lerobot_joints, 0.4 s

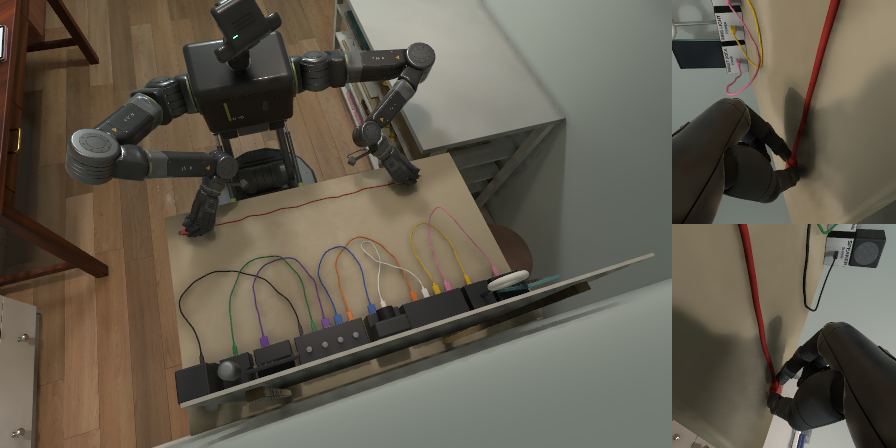R joints 131 29 -129 138 59 -109 87, 424 -258 12, 0 -78 -63, 100 0 0, 3, tips 15 34 124, 15 60 127, 7 44 72, -10 40 63, -21 39 57. L joints 124 84 -122 138 24 -94 39, 430 457 12, 1 78 -63, -100 1 0, 0, tips 15 -37 125, 16 -58 126, 6 -44 72, -10 -40 64, -21 -40 58. Torso joints 130. Base. Camera 954 -30 997, -39 18 -90, 30 95 6
{"right_j1.pos": 131.4, "right_j2.pos": 28.8, "right_j3.pos": -128.6, "right_j4.pos": 138.2, "right_j5.pos": 59.0, "right_j6.pos": -109.3, "right_j7.pos": 87.5, "right_grip.pos": 3, "right_thumb_x.pos": 15.0, "right_thumb_y.pos": 34.1, "right_thumb_z.pos": 124.2, "right_index_x.pos": 15.4, "right_index_y.pos": 60.0, "right_index_z.pos": 126.6, "right_middle_x.pos": 6.6, "right_middle_y.pos": 43.8, "right_middle_z.pos": 72.2, "right_ring_x.pos": -10.2, "right_ring_y.pos": 40.4, "right_ring_z.pos": 63.5, "right_little_x.pos": -21.0, "right_little_y.pos": 39.1, "right_little_z.pos": 57.3, "left_j1.pos": 124.1, "left_j2.pos": 83.6, "left_j3.pos": -121.5, "left_j4.pos": 138.4, "left_j5.pos": 23.6, "left_j6.pos": -93.9, "left_j7.pos": 39.4, "left_grip.pos": 0, "left_thumb_x.pos": 14.8, "left_thumb_y.pos": -37.0, "left_thumb_z.pos": 124.5, "left_index_x.pos": 15.8, "left_index_y.pos": -58.1, "left_index_z.pos": 126.0, "left_middle_x.pos": 6.1, "left_middle_y.pos": -44.2, "left_middle_z.pos": 72.1, "left_ring_x.pos": -10.1, "left_ring_y.pos": -40.1, "left_ring_z.pos": 64.3, "left_little_x.pos": -21.2, "left_little_y.pos": -39.5, "left_little_z.pos": 57.7, "t1.pos": 129.8, "forward.pos": 0.0, "left.pos": 0.0, "turn_left.pos": 0.0}

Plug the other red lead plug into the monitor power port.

{"right_j1.pos": 131.8, "right_j2.pos": 29.1, "right_j3.pos": -128.4, "right_j4.pos": 138.3, "right_j5.pos": 59.4, "right_j6.pos": -109.1, "right_j7.pos": 87.0, "right_grip.pos": 0, "right_thumb_x.pos": 16.1, "right_thumb_y.pos": 47.0, "right_thumb_z.pos": 120.1, "right_index_x.pos": 18.3, "right_index_y.pos": 43.5, "right_index_z.pos": 120.7, "right_middle_x.pos": 6.6, "right_middle_y.pos": 43.9, "right_middle_z.pos": 67.7, "right_ring_x.pos": -10.1, "right_ring_y.pos": 40.3, "right_ring_z.pos": 59.1, "right_little_x.pos": -20.0, "right_little_y.pos": 39.1, "right_little_z.pos": 54.3, "left_j1.pos": 124.3, "left_j2.pos": 83.8, "left_j3.pos": -121.3, "left_j4.pos": 138.4, "left_j5.pos": 24.0, "left_j6.pos": -94.0, "left_j7.pos": 39.0, "left_grip.pos": 0, "left_thumb_x.pos": 16.8, "left_thumb_y.pos": -51.0, "left_thumb_z.pos": 119.5, "left_index_x.pos": 18.8, "left_index_y.pos": -43.2, "left_index_z.pos": 121.0, "left_middle_x.pos": 6.1, "left_middle_y.pos": -44.2, "left_middle_z.pos": 67.8, "left_ring_x.pos": -10.1, "left_ring_y.pos": -40.1, "left_ring_z.pos": 61.3, "left_little_x.pos": -20.8, "left_little_y.pos": -39.5, "left_little_z.pos": 54.3, "t1.pos": 129.5, "forward.pos": 0.1, "left.pos": 0.0, "turn_left.pos": 0.0}
